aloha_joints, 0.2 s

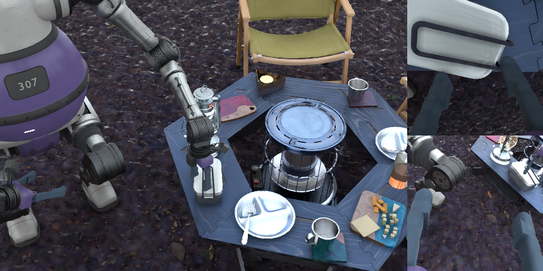R joints 20 23 -36 88 93 -88 95, 362 -57 279, -42 78 -46, 88 47 -2, 100. L joints 9 36 -21 77 40 -72 101, 430 405 98, 6 -4 -100, 100 5 6, 63. Torso joints 11. Camera 1378 -132 1280, -64 37 -67, 51 86 -1
[0.165, 0.628, -0.370, 1.335, 0.700, -1.264, 1.766, 0.63, 0.356, 0.408, -0.627, 1.539, 1.619, -1.538, 1.650, 1.00, 0.011]

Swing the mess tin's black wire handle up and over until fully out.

[0.134, 0.612, -0.288, 1.337, 0.701, -1.270, 1.974, 0.63, 0.356, 0.408, -0.627, 1.538, 1.619, -1.537, 1.648, 1.00, 0.012]
